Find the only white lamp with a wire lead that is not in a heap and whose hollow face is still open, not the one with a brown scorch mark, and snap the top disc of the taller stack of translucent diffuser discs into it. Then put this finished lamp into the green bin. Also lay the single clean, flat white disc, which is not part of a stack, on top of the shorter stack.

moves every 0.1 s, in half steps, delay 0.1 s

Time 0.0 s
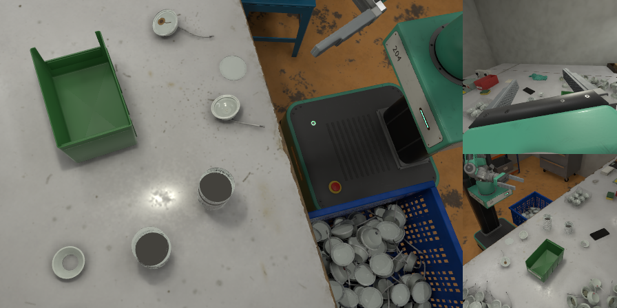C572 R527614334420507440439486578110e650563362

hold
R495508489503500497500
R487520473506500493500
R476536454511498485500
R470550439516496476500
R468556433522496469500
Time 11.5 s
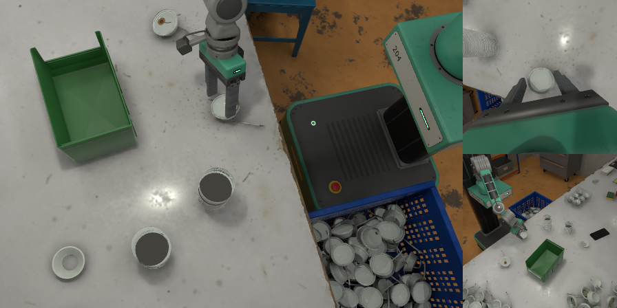C572 R511714346509594467449533579065e579594372

R506500504517490473464
R503500503514492481500
R503502503509494485500
R504506500
R506512498
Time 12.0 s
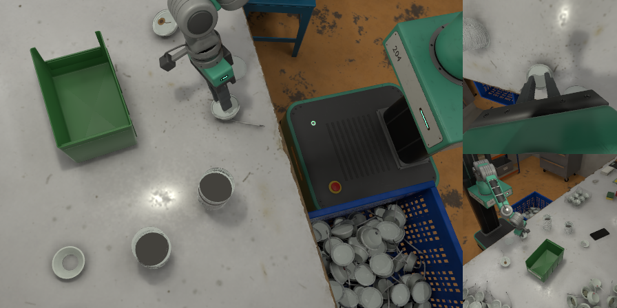C572 R512714347528594479449533579025e572604369

R505514496
R503512497
R501508497
hold
R502502499
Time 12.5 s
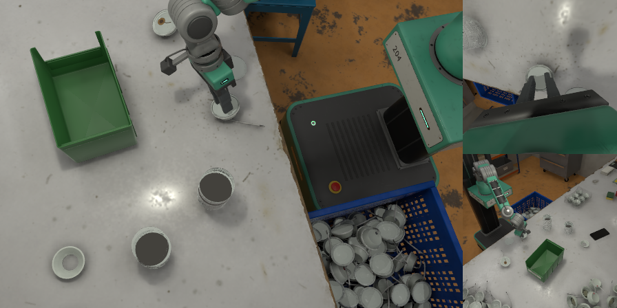C572 R513716346528594479449533579025e571606368

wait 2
R502508499
R503512497
R505516496
R507522495
R508526494
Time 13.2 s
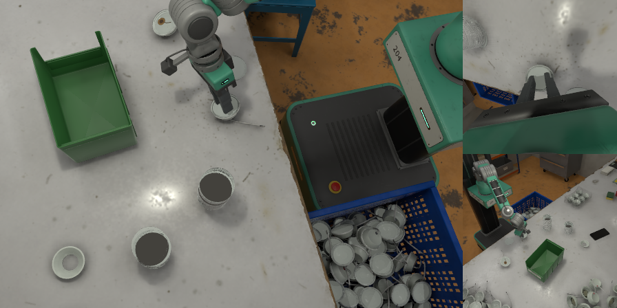C572 R513717346528594480449533579024e571605368

R508530494
hold
R508530494
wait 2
R502510499
R497492503498500501540
R493484503492504512540
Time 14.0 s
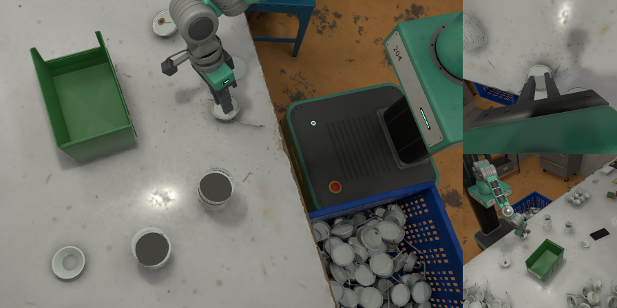C572 R513717346528594480449533579024e571606368

R490480502486508523540
R492486501482510529540
R493492499478510531540
R495492498479510533540
R496492500479510533538
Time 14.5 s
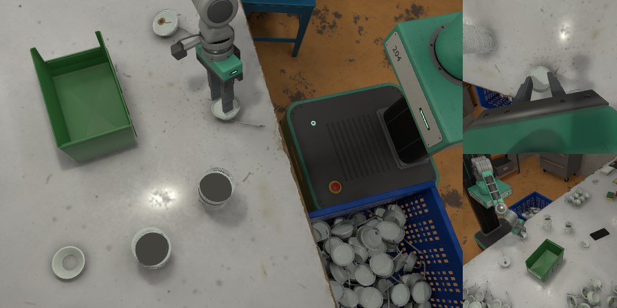C572 R511714346510594467447533578042e578596372

R496494502478510531500
R498496501479508528500
R500498500484506524500
R499502498489506520500
R499504498492504512500
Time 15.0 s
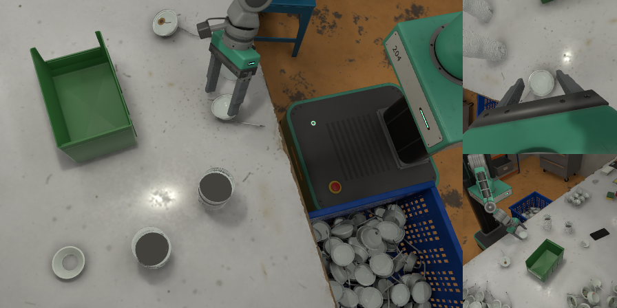C572 R511712346484586452445532577080e585589378

R500502500496502506500
R500502500497500503500
hold
hold
hold
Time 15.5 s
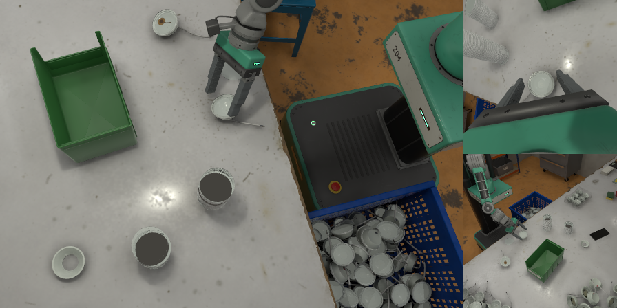C572 R511713346477583449444532576080e586589379

R503510497
R505520496
R507524495
R505520496
R505512496
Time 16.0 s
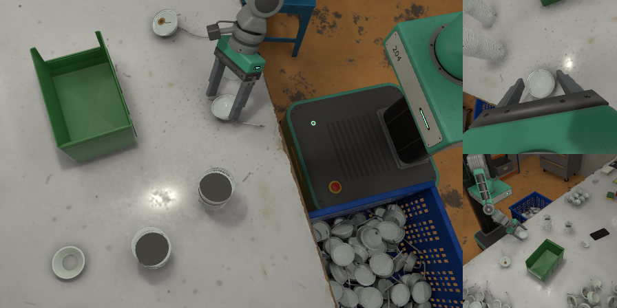C572 R512716345477583448444532576080e585591379

hold
hold
R500502500500502500460
R500502500500502500460
R500500500500500500460
hold
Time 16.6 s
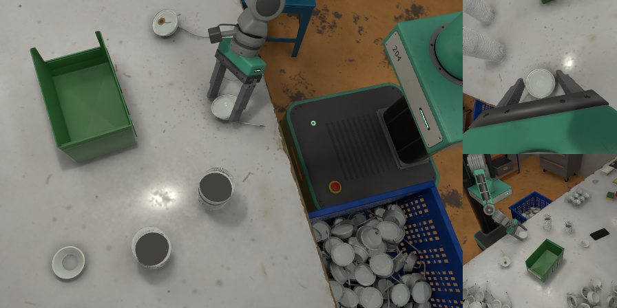C572 R512718345477583449445532577080e585591379

hold
R500500500500500500460
R500500500500500500490
R500500500500500500490
R500500500500500500490
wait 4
R500484500
R496466500
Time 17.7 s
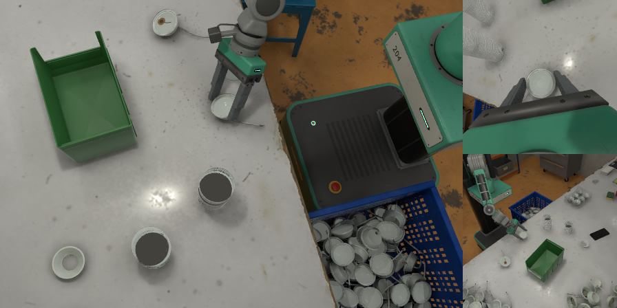C572 R512718345477583449444532577069e585591379

R480442500503502501500
R460432497505504502500
R438426496510506504500
R424430495513510505500
R413432493516512508500
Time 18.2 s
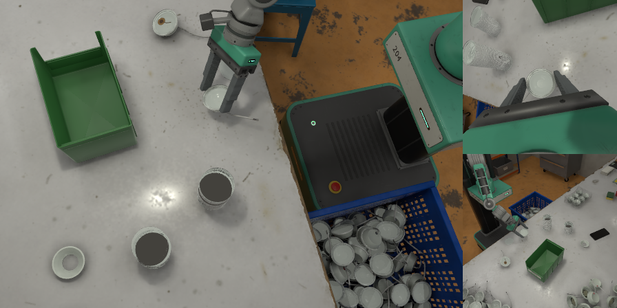C572 R505704345474584452446528579069e588585376

R409438495517514510500
R404442494520516511500
R401448496522516510500
R398450495522516510500
R398456495520516511500
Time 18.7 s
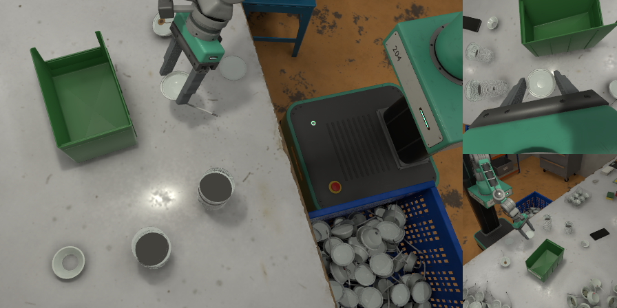C572 R482689343463588469454512588069e587584368

R398460495520516511500
R396464494517514510500
R397472493515512509500
R402480493512508508500
R419492493509504505500
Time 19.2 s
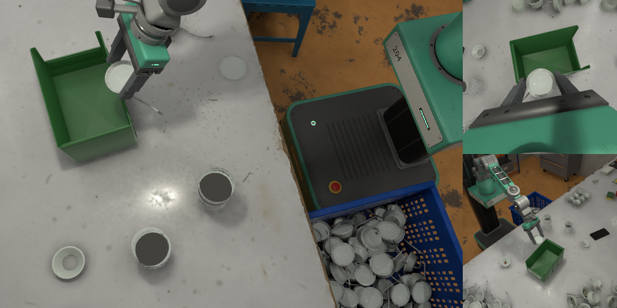C572 R456679341454588488465495594069e577595360

R437500494503502503500
R460506497
R480506500
R491504499
hold
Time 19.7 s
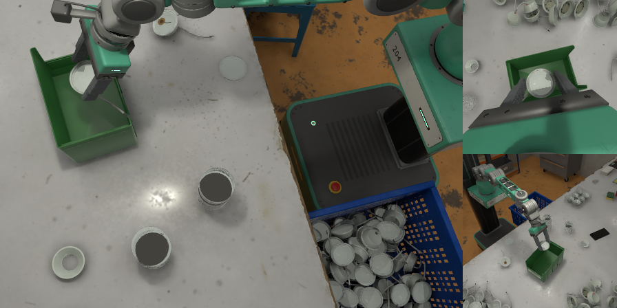C572 R442679340452588492467491594069e567614357

R498502501
hold
R500500500
hold
hold
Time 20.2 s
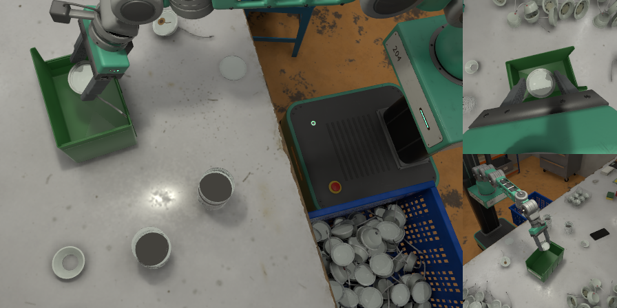C572 R442679340452587492467491594069e567616357

R490504502498496501500
R484514502495492504500
R484534504
R492550501497496503500
R497574499
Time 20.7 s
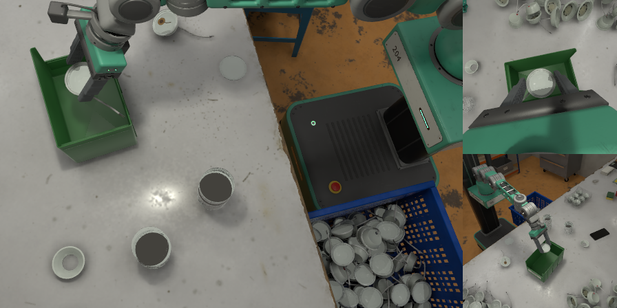C572 R439682341451586489465492593069e565621359

R498594501500498500500
R498598501
R500594500
R500572500
R500554500
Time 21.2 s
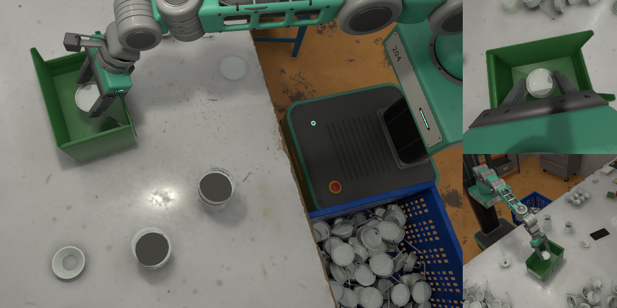C572 R439703341451586488463492593069e564631359

R497532499
R500520500
R500508500
hold
hold
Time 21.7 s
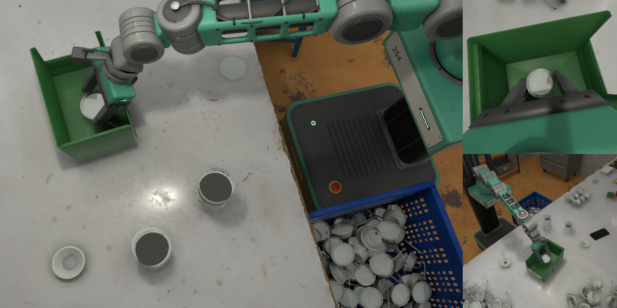C572 R439712340451586488463492593069e563637359

R500502500500500500510
hold
hold
hold
hold
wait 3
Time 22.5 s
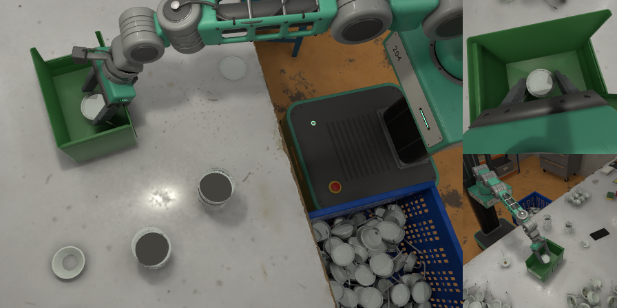C572 R439712341451586487463493593076e563638359

hold
hold
hold
hold
hold
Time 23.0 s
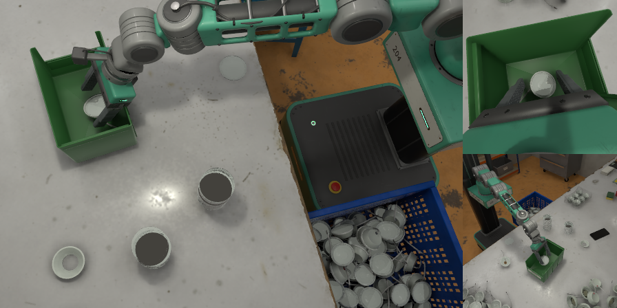C572 R439712340451586488463492593079e563638359

hold
R500478500
R500454500500500500503
R500422500
R508412503
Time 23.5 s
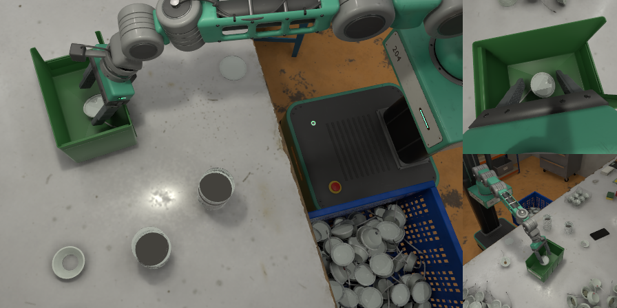C572 R438708340451586488463492593079e563634359

R524408510
R545418520
R571440531
R590460538
R603478544499502498500
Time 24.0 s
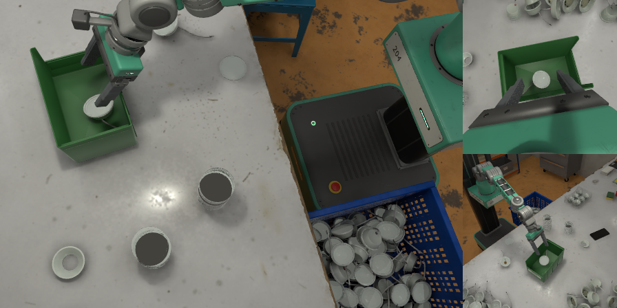C572 R447688344450586488463492593082e570607361

R605492545497504499500
R604506546497504497500
R603512544497504497500
R604518546495504498500
R603524544496506500500
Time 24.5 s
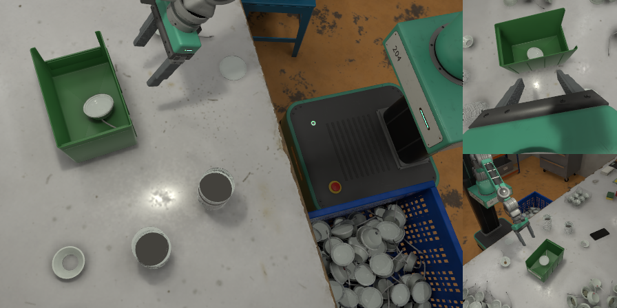C572 R473686355450586487466494594082e588584366

R599532545495506498500
R598538542497506497500
R596544542497504497500
R592550539497504499500
R584558536497504499500
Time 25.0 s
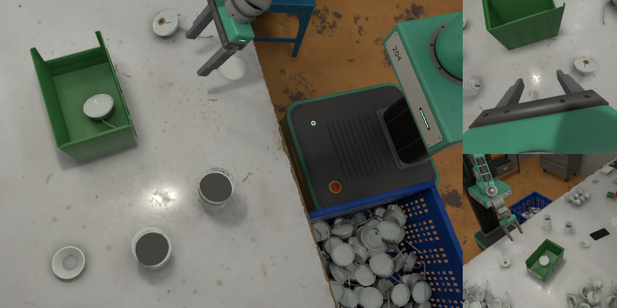C572 R498694366450585486470498595082e602575371

R577564533497504499500
R558564525
R537560517
R519544509
R509524505
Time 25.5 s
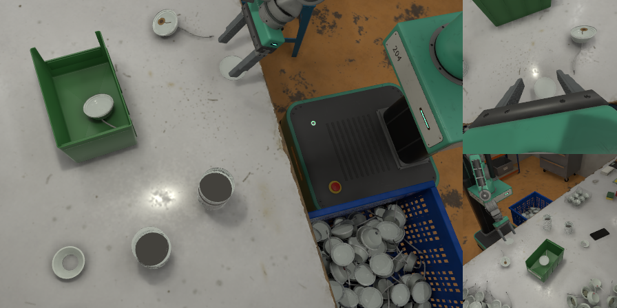C572 R515710374450585486473500596082e603577375

R503510501
R500506500
Re477492507
hold
hold
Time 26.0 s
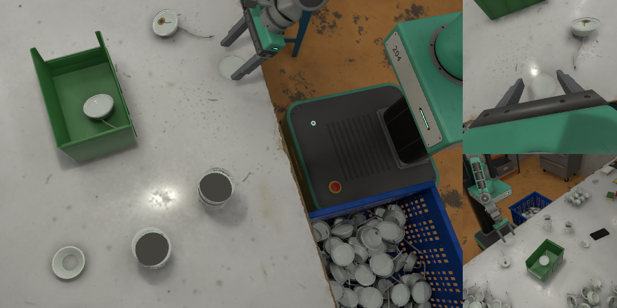C572 R516713374450585486473500596082e601578376

hold
R503518501
R502536506
R502544506
R502536504
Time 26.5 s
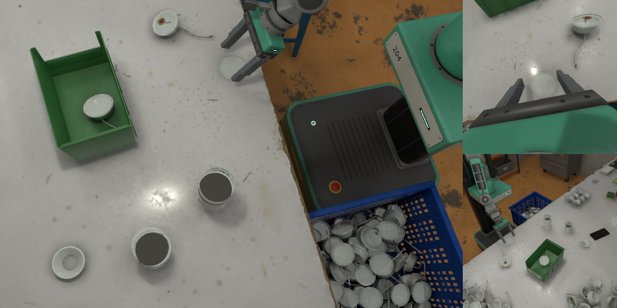C572 R516717375450586486473500596082e599580377

R503526501
R500518500
hold
hold
hold
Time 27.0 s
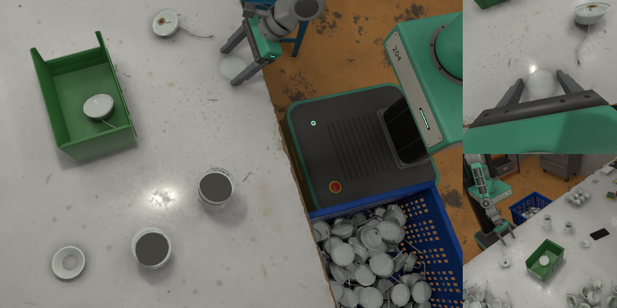C572 R516723375450585486472500596082e595584378

hold
R500502500500500500494
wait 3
R500502500500500500494
hold
R500502500500500500494
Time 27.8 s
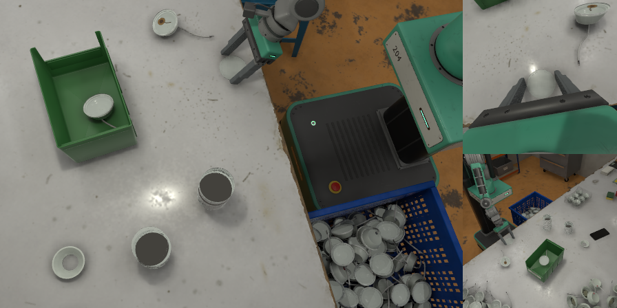C572 R516723375450585486472500596070e595584378

hold
R500502500500500500494
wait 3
R500484500
R498464496
R492436480500498500500
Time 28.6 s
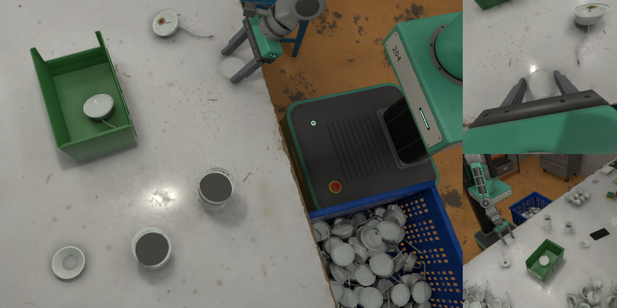C572 R516721375450585486472500596069e596583378

R486424460500496500500
R474420437500490500500
R469426422499486498500
R465434411499484498500
R464444404500482500500
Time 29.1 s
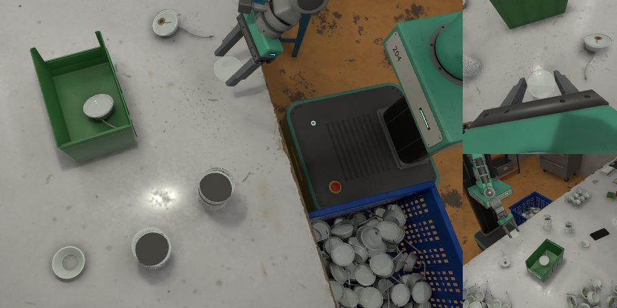C572 R511702361451585482466500594069e604574372

R462452399500478500500
R461456397500476500500
R461460395498476501500
R462464394498476501500
R460470393498474501500
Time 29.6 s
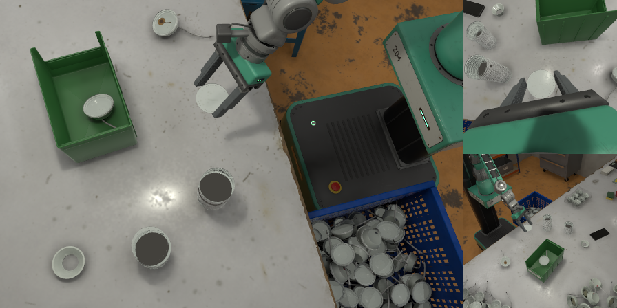C572 R502691336455585474449500586069e603573364

R460472393500474500500
R459476391500474500500
R461478391498476501500
R460482393498476501500
R460486393498476501500
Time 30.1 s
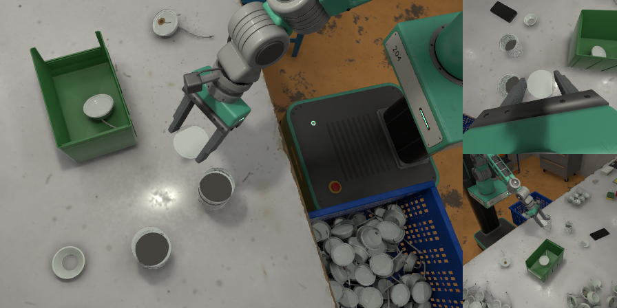C572 R493685311462586465433500574069e595579356

R458490390498476501500
R461496391498480501500
R460500393498482501500
R460508393499484503500
R459520398499486503500
